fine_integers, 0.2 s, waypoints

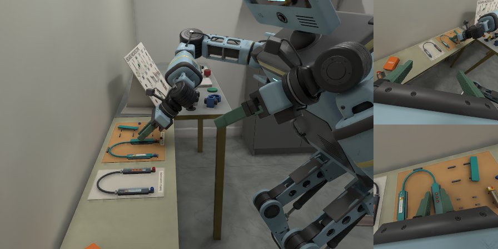R 615 -196 30, 70 -14 -70, -20 -98 0, 23. L 463 265 270, 50 -64 -59, -83 -55 -10, 110. Base. Camera 704 786 504, -23 -88 -41, -97 25 -1
61467,-19642,2996,28174,-2780,11763,2343,46303,26486,26967,21922,-12505,11902,11000,0,0,0

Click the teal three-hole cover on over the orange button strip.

61476,-19645,2790,28181,-2790,11745,2343,46310,26482,26940,21922,-12506,11901,11000,8,-3,0
